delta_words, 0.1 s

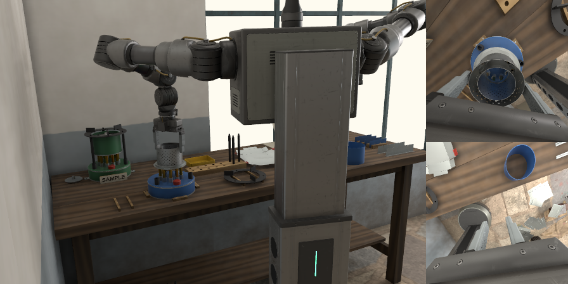R 574 258 1617, 1 100 0, 96 -1 29, 38. L -191 396 1468, 0 100 0, 88 0 -48, 110. Base. Camera 582, -1 25 97, 100 3 0

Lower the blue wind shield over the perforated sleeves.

R right 2 down 7 away 8 close 20 L up 11
